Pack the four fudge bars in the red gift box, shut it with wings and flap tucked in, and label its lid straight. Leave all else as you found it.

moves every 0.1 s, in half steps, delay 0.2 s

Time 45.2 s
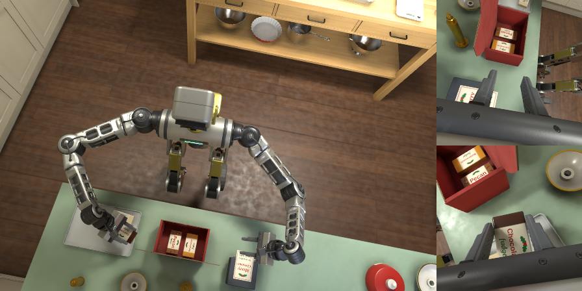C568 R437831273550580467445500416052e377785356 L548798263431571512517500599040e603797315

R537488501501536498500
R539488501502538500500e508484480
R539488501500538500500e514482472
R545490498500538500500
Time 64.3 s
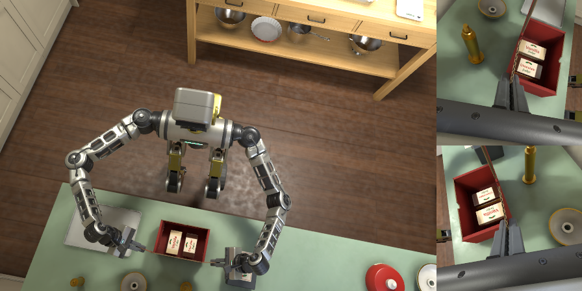C568 R452815260565571471459500409003e385785340 L520815248429571496495500600003e591804308

R509500510502538500500 L495500512502462500500
R509500510502538500500 L495500512502462500500
R511500510500536500500 L495500514500464500500
R511500510500536502500 L493500514500464500500
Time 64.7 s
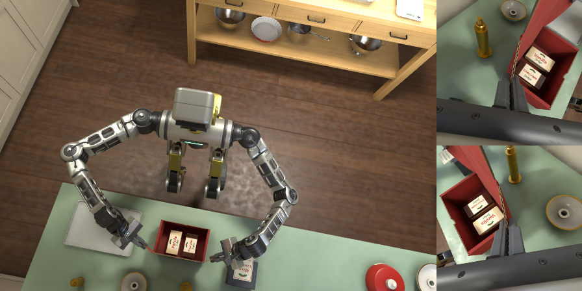C568 R454815263556570456438500422003e382783345 L519815251433571478469500595003e597806313

R510502508500538502500 L493502512500462500500
R512502507500538502500 L493502512500464498500
R512504509502536501500e512480483 L491502512500464498500
R512504509502536501500e519482475 L491504512501464498500
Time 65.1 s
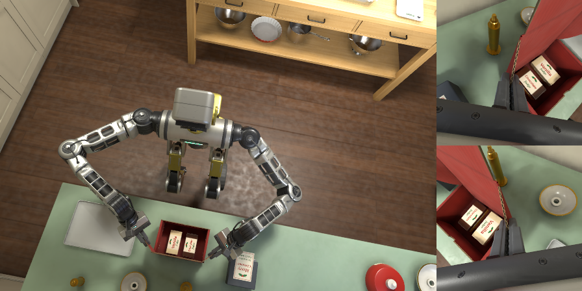C568 R456815265540570441418499443003e381780347 L518815254442570459443501582003e601806316

R512504509501538504500e521494468 L491504512501464498500
R514506507500538502500e526498463 L491506512501464498500
R514506507502536501500 L491506512501462498500
R514508507502536501500 L489508513501462498500
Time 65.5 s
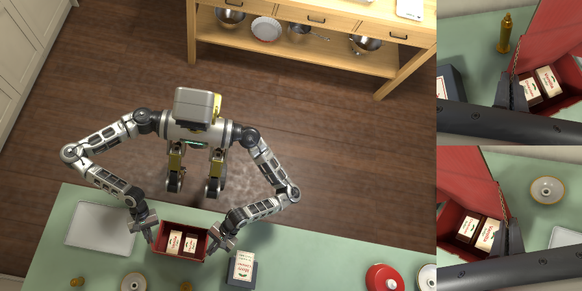C568 R459815267519570431404499473003e386777340 L516815257458570442420502560003e599806315

R514508507502536501500 L488508511502464500500
R516510507502536500500 L489510513502464500500
R516512508501538498500 L489512515504464501500
R517516512501538496500 L490516517505464503500e458498477
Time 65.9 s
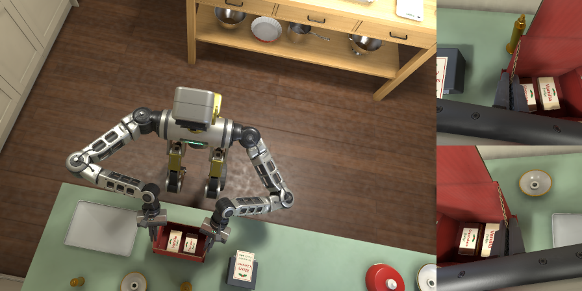C568 R462816269501570429400499497003e392776333 L514816259474570433407501538003e593808311

R516524517501534496500 L491524521503466505500e473484480
R514550532497518495500 L498550535497482507500e502496501
R510574543491502496500e503540495 L506574544493496506500
R506572535492496500500e500534498 L506572535495504503500
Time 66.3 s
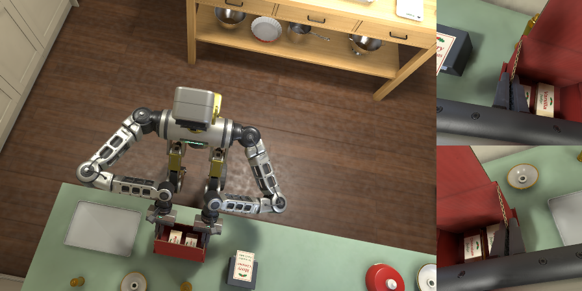C568 R465819272484568429403502523003e402777324 L512819264490568428401499512003e585807306

R502552518497494503500 L506552517496506499500
R499528506 L503528505
hold
L500508500504502499500
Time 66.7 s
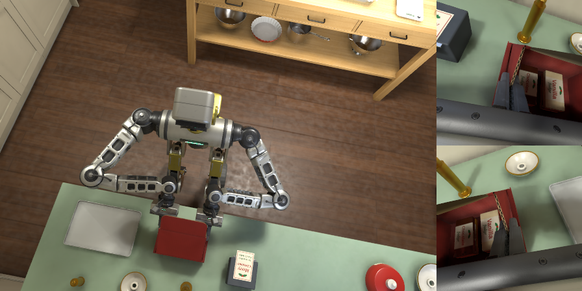C568 R466831279486563424402503520003e403784324 L513831271487563424401497515003e591813312

R500506498
hold
R500504498 L501504498501500498521
hold
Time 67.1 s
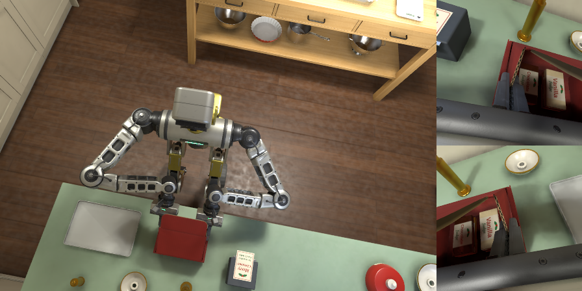C568 R466831279486564424402503520003e403784324 L513831271486564424401497515003e591813312

hold
hold
L500500502502500500504
L504496516504500499500
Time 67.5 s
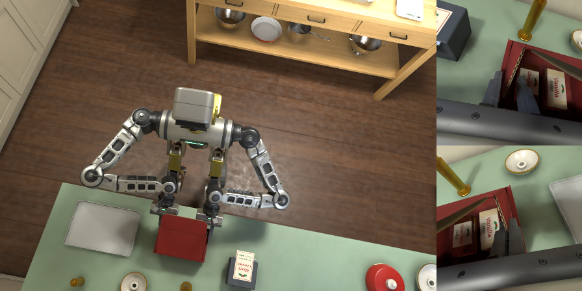C568 R466831279486564424402503520003e403784324 L513832271487564424401498515024e591813312

L508490533508500500516e506488499
L516482558516500500500e515464492
L523478573523498503500e520444489
L528478549524496513500e537454508
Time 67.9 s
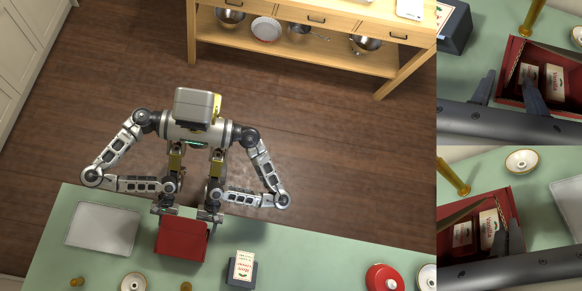C568 R466831279486564424402503520003e403784324 L515829278486569429401496515044e592809311

L530482515524494521500
L529484501523492527500
L528484497523492529500
L528482495523492529500e553494549
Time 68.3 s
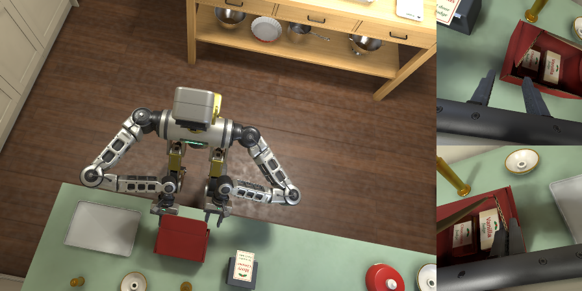C568 R466831279486564424402503520003e403784324 L520825285480578440402483510044e599803313

L527482494521492528500
L526482496521492528500
L520482497521492530500
L510480500523492529500
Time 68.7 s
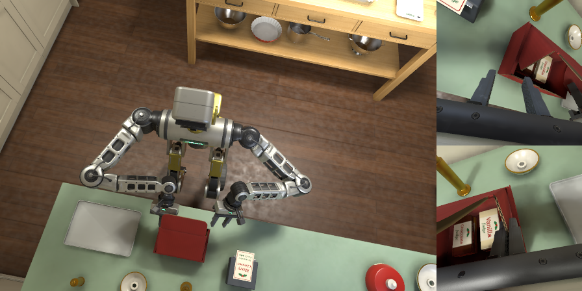C568 R466831279487564424402503520003e403784324 L527821284464581453409458498044e613800327

L500478500523492527500
L494476501521492528500
L493476504521492528500
L491474504521492528500
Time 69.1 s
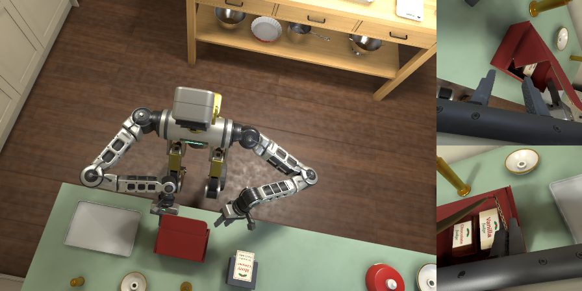C568 R466831279486564424402503520003e403784324 L528817284451579463419443486044e617798331

L490474502521492530500
L490474502521492530500
L490474502523492527500
L490474502523492527500
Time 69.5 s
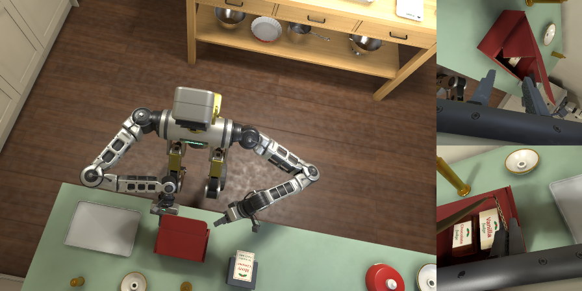C568 R466831279486564424402503520003e403784324 L526811285436571472435430470044e619797334

L490474502521492528500
L492472502521492530500
L492472502521492530500
L492472500521492528500
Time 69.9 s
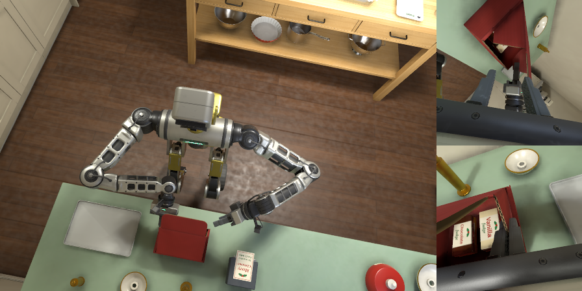C568 R466831279486564424402503520003e403784324 L524805286423560479454424454044e620797337

L490474500521492528500
L479478499521492528500
L464488494521494526500
L444506491515496519500
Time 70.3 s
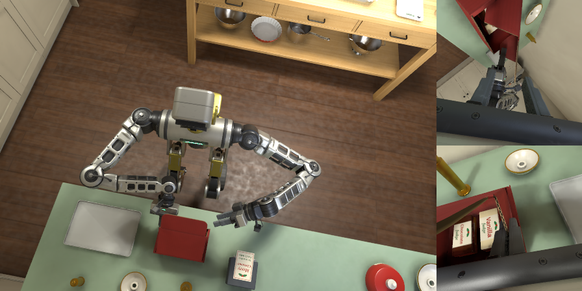C568 R466831279486564424402503520003e403784324 L522798286412545482474425439044e622798340

L432520489509496512500
L440518490504498507500
L459512491503498505500
L481508496
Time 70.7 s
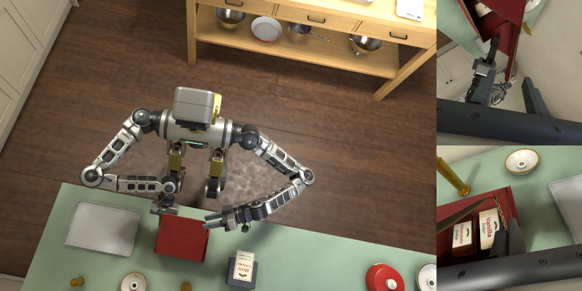C568 R466831279486564424402503520003e403784324 L508800284408534484486429431044e615806331

hold
L500500500
L500500498500500500460
L500500498500500500460
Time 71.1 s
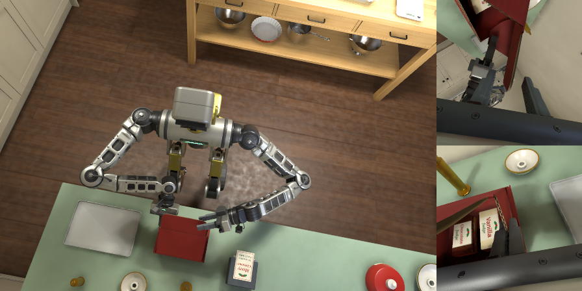C568 R466831279486564424402503520003e403784324 L505801283407533483487430430044e613807330

L500500500500500500460
hold
hold
hold
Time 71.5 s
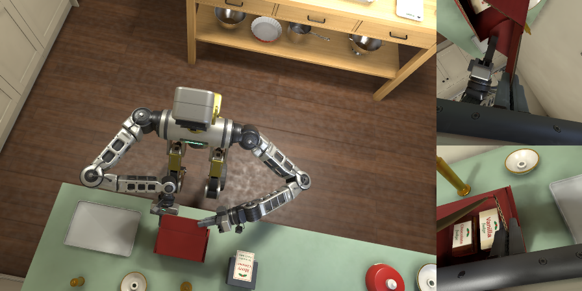C568 R466831279487564424402503520003e403784324 L505801283407533483487430430002e613807330

hold
hold
R500502498500500502521
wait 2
R498500500500500500500
R500498508504500499504
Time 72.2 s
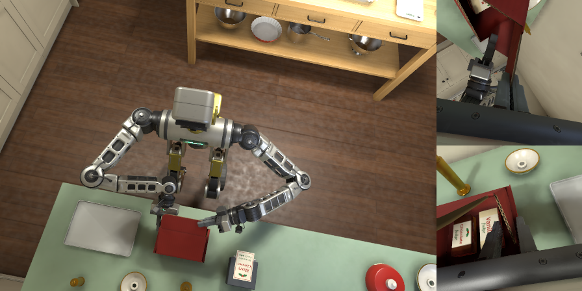C568 R467832279486564424402503520024e403784323 L505801283407533483487430430002e613807330

R501496522508500500500
R503492547515498501512
R506488577522496499500
R489490577530498497504
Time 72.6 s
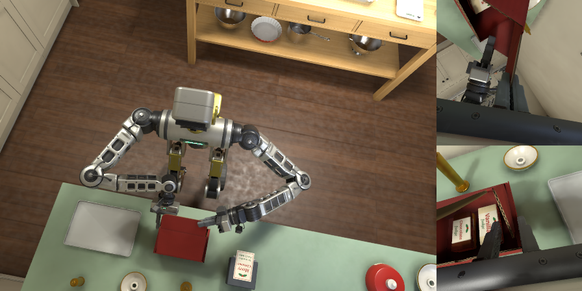C568 R467831285487569429402502519040e403783324 L505801283407533483487430430002e613807330

R456496549534500496500
R430502527536500496500
R417506514535500494500
R413504504535500494500
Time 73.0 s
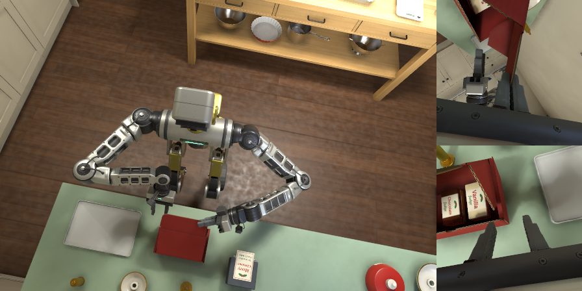C568 R459830297490584447402500518044e393781332 L505801283407533483487430430002e613807330

R413500496535500494500
R428490474530500495500e475484541
R453476441524500496500
R474466418516500498500
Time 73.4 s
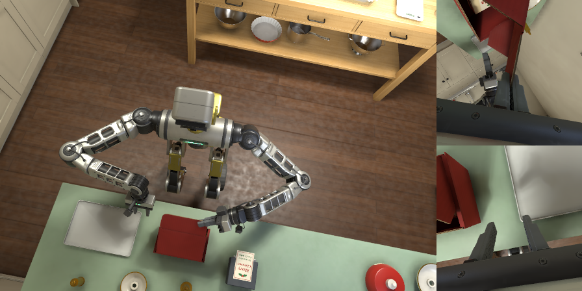C568 R441829295495595470402500518044e381780347 L505801283407533483487430430002e613807330

R487462411512500497500
R497464408508500498505
R507468406508500500500
R528478411506500501513
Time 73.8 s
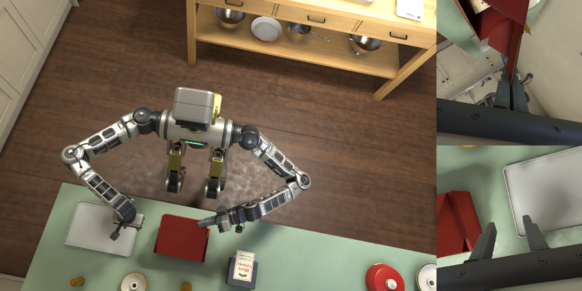C568 R437821276497598481402500518044e388776337 L505801283407533483487430430002e613807330

R553492422504500499500
R576506437504500499508
R587518453
R594526463500500502509
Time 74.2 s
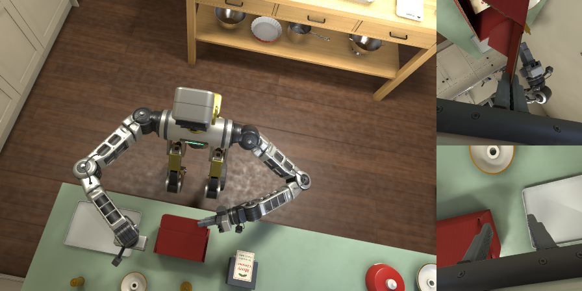C568 R445819260498599486402501518065e400775326 L505801283407533483487430430002e613807330

R595528467
R595526465500500500512
R595526465
R590528473500500500504
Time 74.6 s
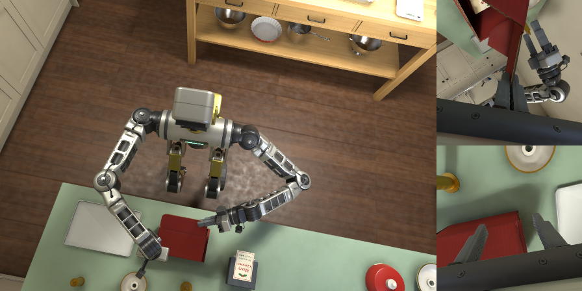C568 R468824251497599487402500518086e425776314 L505801283407533483487430430002e613807330

R576532482
R560538492
R545540500500500498500
R532536505
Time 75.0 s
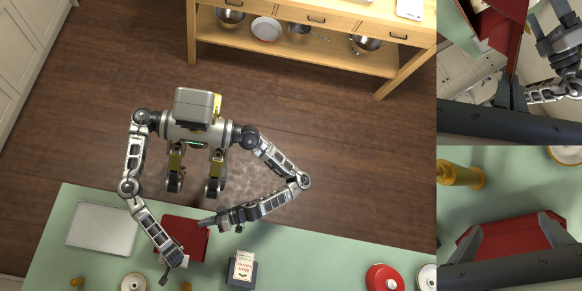C568 R485832247497599488402500518090e443780311 L505801283407533483487429430002e613807330

R524530505
R517520504500500500500
hold
hold
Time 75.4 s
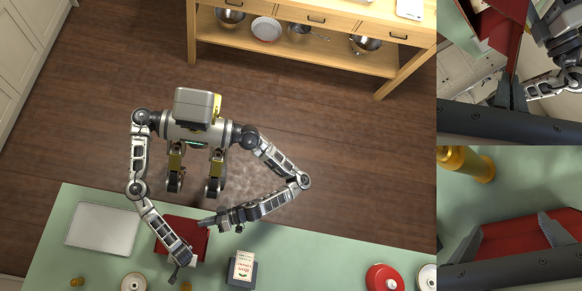C568 R491838247498599488402500518090e447783310 L505801283407533483487429430002e613807330

hold
L500502498494500501504
L500502498486500503500
L500504498476500504500
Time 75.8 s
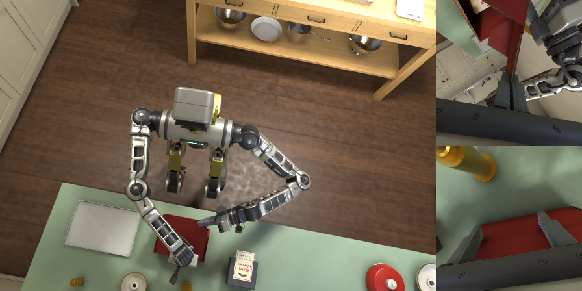C568 R491838248498599488402500518090e447783310 L505801283407533483487429431002e613807330

L500506498468500505500
L500510500465500506500
L500510500463500507500
L500512502461500507500
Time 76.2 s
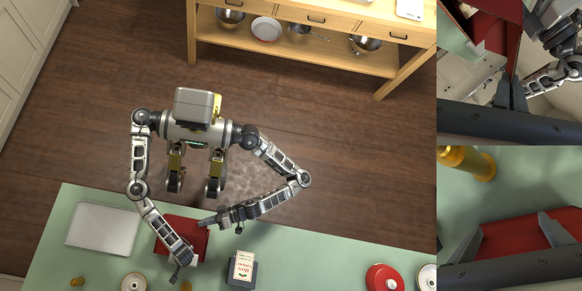C568 R491838248498599488402500518090e447783310 L505802283406526478490417445002e614809333

L499512502461498507500
L499514502461498507500
L500514500461500507500
L500514498461500507500
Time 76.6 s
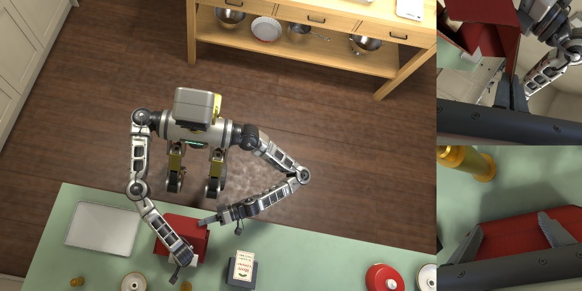C568 R491838247498599488402500518090e447783310 L505805284405514472495405470003e616813338

L500514498461500507500
L500516498461500507500
L497516497461500507500
L497516495461500507500
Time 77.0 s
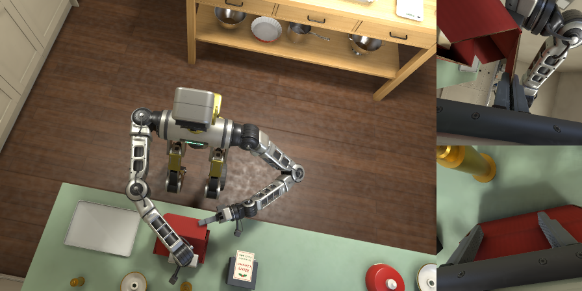C568 R491838247498599488402500518090e447783310 L505809284405501470499400499003e613823344

L497516495463500507500
L497516495463500507500
L497516495461500507500
L499516494463500507500
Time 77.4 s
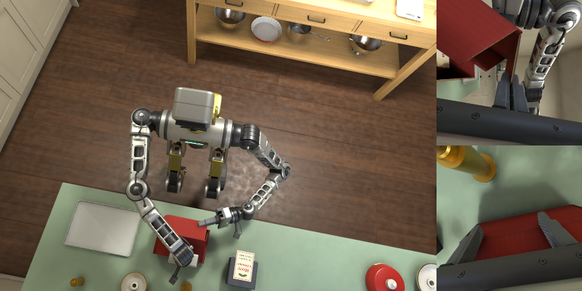C568 R491838247498599488402500518090e447783310 L505813283405486472505405531003e600841353

L499514494465500508500
L497510495473498506500
L497506497482498504510
L499506496496500501505
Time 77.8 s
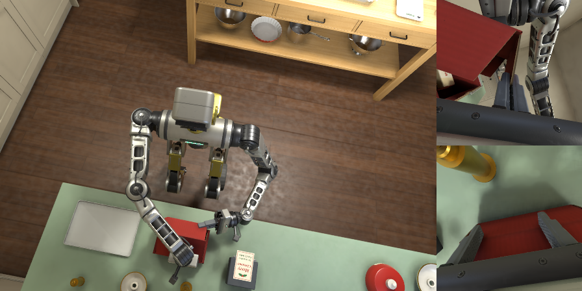C568 R491838247498599488402500518090e447783310 L505816281406475477510416553003e588848356

L499508494510500498500
L498514490522500497508
L498518490532500495516
L498516490535498494500
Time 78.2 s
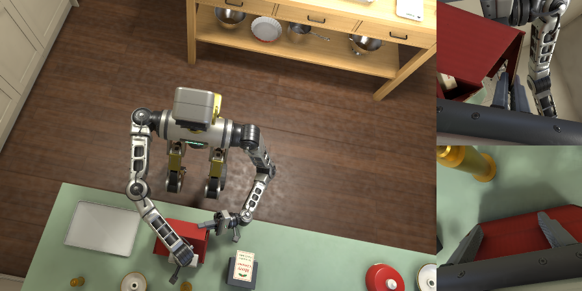C568 R491838247498599488402500518090e447783310 L505818281406477476509413549014e589848356

L498514490537498493503
L498514492537500493500
L499512494537500491504
L499510496537500491500
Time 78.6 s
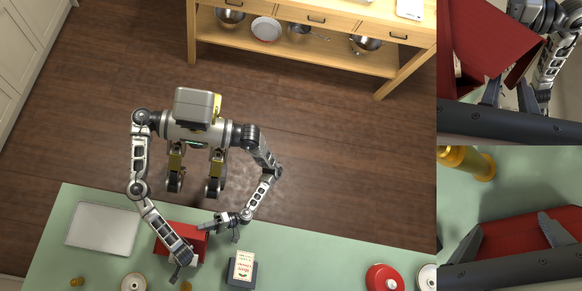C568 R491838247498599488402500518090e447783310 L504820279405487471505404527026e595844354

L499508496537500493500
L499506496539500493500e532456472
L500504498537500491500
L500502498537500493500
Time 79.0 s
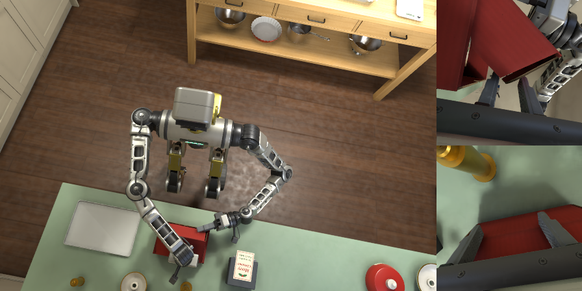C568 R491838247498599488402500518090e447783310 L504822278405502470500400495030e605833347

R500498500 L500502498537500493500
R500486502498500500500 L500502500537500491500
R500470508496500501500 L502502500533500492500
R504454524496498501500 L502500500526500496500
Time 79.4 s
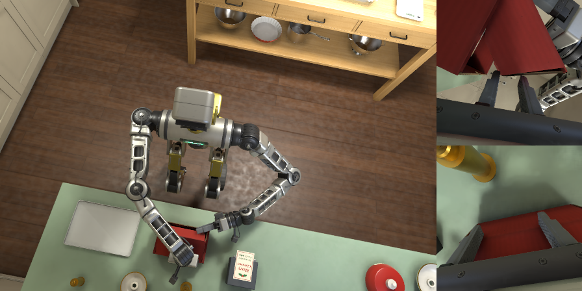C568 R491838247498599488402500518090e447783310 L504822278405513472495404472030e609825342

R507440539494498501500 L500502500518500496500
R507434548492500502500
R507438548494500501500 L500500500
R507452539496500501500 L500500500
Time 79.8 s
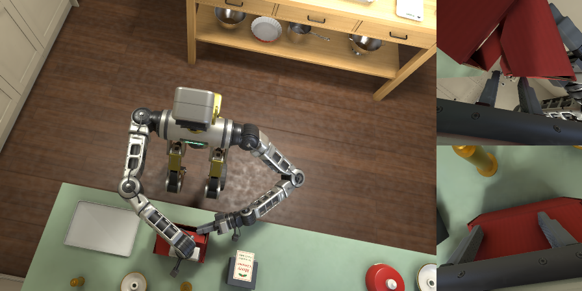C568 R492826253497598483402500518090e441778311 L504822278406521475492411456030e611820338

R506468527
R503484514
hold
hold
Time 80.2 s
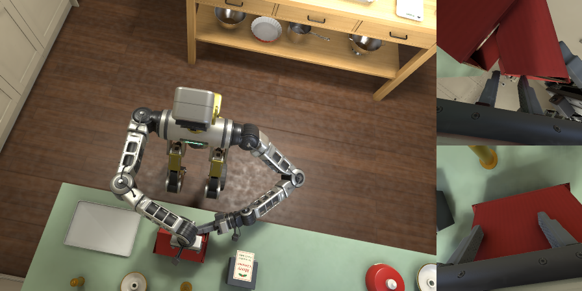C568 R493817261496598480402500518090e436771312 L504822279406522475491411456030e612819338

hold
hold
R501506504496500501500 L500506500
R500512510490500502500 L501514504500500500491
R502520516486500503500 L501520506
